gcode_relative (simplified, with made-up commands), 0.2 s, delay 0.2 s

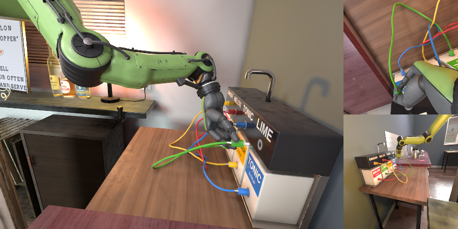R 408 -585 196, -19 -94 -30, 26 24 -94, 5, tips 17 33 124, 16 61 125, 7 45 62, -10 43 56. Base. Camera 43 -767 393, 62 70 -34, 76 -65 5

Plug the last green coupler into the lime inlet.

G91 G1 X0.6 Y-1.2 Z0.3 A0.0 B0.0 C0.0 S0.0
